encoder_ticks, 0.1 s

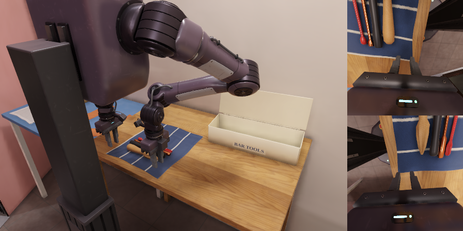R joints 55 24 -116 120 -69 -48 93, 164 -73 59, 0 0 -100, 100 3 0, 26. L joints 55 55 -122 129 -46 -52 61, 156 183 58, 0 0 -100, -100 -4 0, 26. Torso joints 928. Base. Camera -359 -604 659, 68 56 -48, 62 -78 -5
2679,2322,723,3411,1259,1506,3103,26,2675,2675,663,3520,1527,1461,2737,26,928,0,0,2048

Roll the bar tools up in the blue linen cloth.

2674,2314,724,3404,1261,1505,3102,26,2675,2682,659,3521,1538,1461,2724,26,928,0,0,2048
